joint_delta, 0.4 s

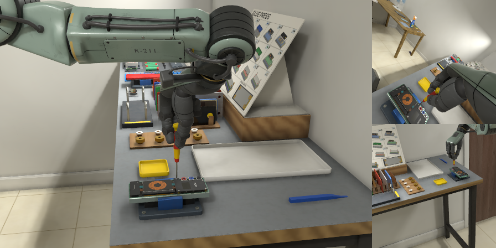R joints 33 37 53 41 -108 -112, 594 -186 138, 3 12 -99, 8 99 13, 0, tips 22 45 148, 31 67 150, 8 62 149, -14 50 69. Torso joints 824. Base. Camera 245 -787 425, 49 80 -35, 85 -52 0

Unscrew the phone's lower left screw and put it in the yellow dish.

R479565380451476375499t502506498i499494498m500500500r500500500
